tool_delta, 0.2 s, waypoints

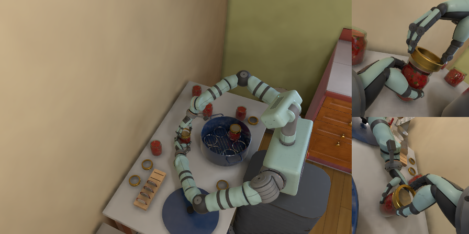R -5 1391 1070, -2 100 -1, -84 -2 -54, 58, tips 13 3 105, 18 74 106, 3 73 105. L -4 1463 1072, 58 32 75, 79 0 -61, 59, tips 13 -5 105, 18 -77 105, 4 -78 105. Base. Camera 2345, -3 76 65, 100 4 0

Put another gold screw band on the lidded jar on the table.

R500497505488500500485t500522499i500488500m500490498 L500500500500500500486t501475497i499519499m500509499 B500500500
